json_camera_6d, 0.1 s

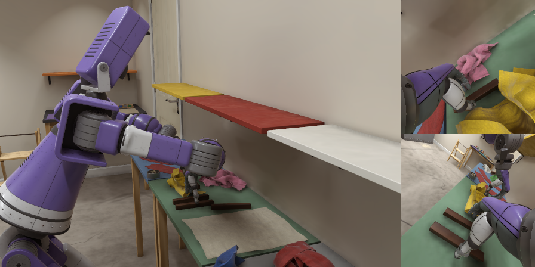R -32 242 1530, 2 97 22, -32 -21 92, 93, tips 15 -7 124, 21 101 125, 4 101 125, -12 101 122. L -41 188 1765, 2 98 21, -94 9 -34, 30, tips 15 -24 124, 21 -69 125, 4 -70 125, -13 -70 121. Base. Camera 605, -2 -98 -22
{"right": {"position": [-0.032, 0.242, 1.530], "rotation": [-0.947, 0.090, -0.307, -0.319, -0.206, 0.925], "gripper": 0.093, "thumb": [0.015, -0.007, 0.124], "index": [0.021, 0.101, 0.125], "middle": [0.004, 0.101, 0.125], "ring": [-0.012, 0.101, 0.122]}, "left": {"position": [-0.041, 0.188, 1.765], "rotation": [0.348, 0.193, -0.917, -0.937, 0.088, -0.337], "gripper": 0.030, "thumb": [0.015, -0.024, 0.124], "index": [0.021, -0.069, 0.125], "middle": [0.004, -0.070, 0.125], "ring": [-0.013, -0.070, 0.121]}, "base": [0.000, 0.000, 0.000]}

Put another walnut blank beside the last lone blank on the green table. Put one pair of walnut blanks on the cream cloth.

{"right": {"position": [-0.033, 0.253, 1.532], "rotation": [-0.947, 0.092, -0.308, -0.320, -0.206, 0.925], "gripper": 0.092, "thumb": [0.015, -0.006, 0.124], "index": [0.021, 0.101, 0.125], "middle": [0.004, 0.101, 0.125], "ring": [-0.013, 0.101, 0.122]}, "left": {"position": [-0.039, 0.201, 1.765], "rotation": [0.348, 0.194, -0.917, -0.937, 0.090, -0.337], "gripper": 0.030, "thumb": [0.015, -0.024, 0.124], "index": [0.021, -0.069, 0.125], "middle": [0.004, -0.070, 0.126], "ring": [-0.013, -0.070, 0.121]}, "base": [0.000, 0.000, 0.000]}
